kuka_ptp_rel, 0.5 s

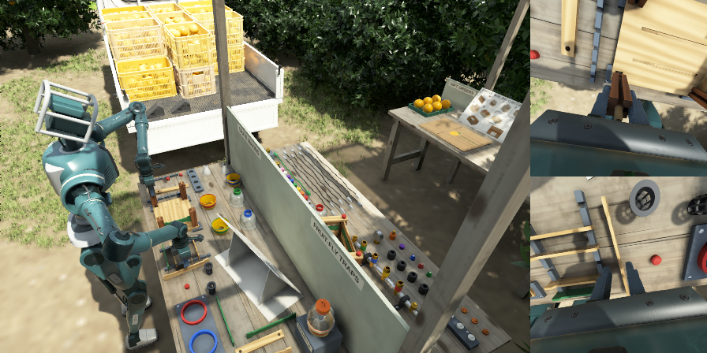R joints 89 78 -122 114 -105 60 36, 339 -376 72, -1 0 -100, 7 -100 0, 26. L joints 98 32 -125 132 -106 62 -78, 286 115 124, 0 0 -100, 0 -100 0, 30. Torso joints 491. Base. Camera 268 -1409 1297, 33 72 -61, 91 -41 0

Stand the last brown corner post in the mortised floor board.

L: PTP_REL {A1 -2.32, A2 -0.73, A3 -1.06, A4 -1.68, A5 -2.56, A6 -0.86, A7 0.38}
L: GRIP(0.0)
